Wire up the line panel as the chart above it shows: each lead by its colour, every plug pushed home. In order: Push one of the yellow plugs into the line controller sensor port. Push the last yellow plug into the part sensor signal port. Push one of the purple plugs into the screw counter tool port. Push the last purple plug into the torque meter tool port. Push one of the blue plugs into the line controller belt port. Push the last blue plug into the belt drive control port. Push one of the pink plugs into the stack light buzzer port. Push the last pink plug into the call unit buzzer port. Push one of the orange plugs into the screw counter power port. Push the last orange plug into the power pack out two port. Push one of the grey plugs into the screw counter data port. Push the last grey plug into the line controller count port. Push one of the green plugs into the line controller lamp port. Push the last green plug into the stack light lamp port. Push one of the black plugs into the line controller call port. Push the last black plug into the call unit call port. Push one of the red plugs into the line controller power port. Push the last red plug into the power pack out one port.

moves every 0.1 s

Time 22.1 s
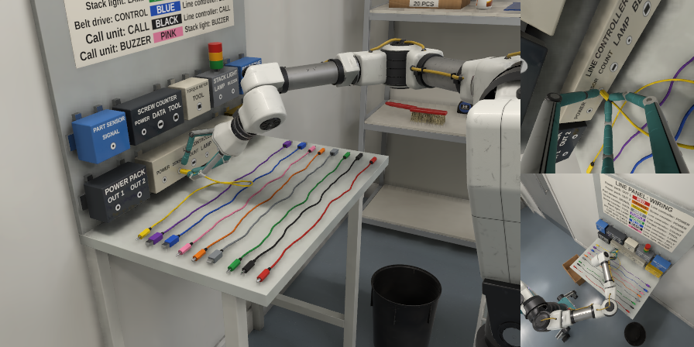C524 R454624546434564540554577467017t500476700i507507698m493507698e583564552

R490495507m511493496
R489495507i489491496m510492496
R489496507i489492496m511493496
R491495506
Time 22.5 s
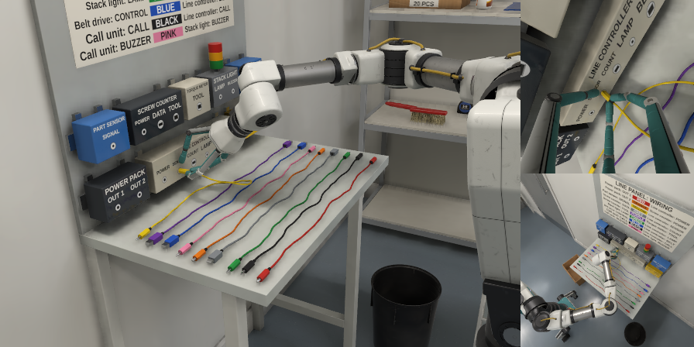C524 R453623547435565540555576466020t500476700i507510698m493510698e582563551

Re497497499
R493497505
hold
hold
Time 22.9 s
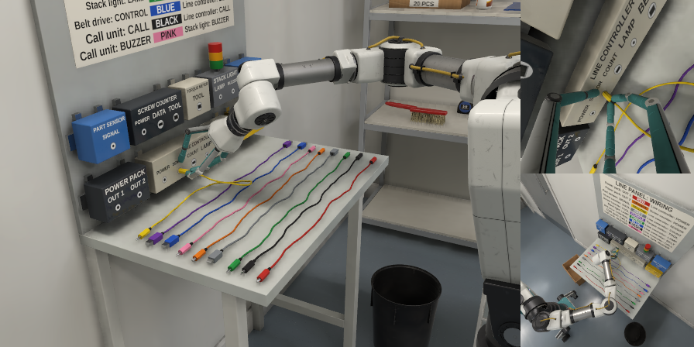C524 R452623547435565540555576466023t500476700i507512698m493513698e581562551

hold
R497501502t500506500i506496502m493495502
R500503500
R503505497t500506499i505495501
R507505494i498497499m503496499
